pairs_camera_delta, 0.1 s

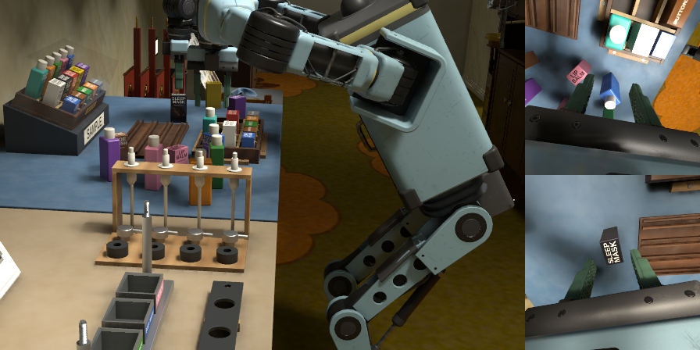R -232 -256 2077, -5 95 32, 12 32 -94, 52. L -114 -166 1695, -5 95 31, 100 5 1, 53. Base. Camera 525, 4 -95 -31

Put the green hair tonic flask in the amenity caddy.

R: position x=+0 y=+0 z=+0 | L: position x=+5 y=+16 z=-43 rotation rx=-0.2 ry=-1.8 rz=-1.0 | base forward=+0 left=+0 turn_left=+0.0
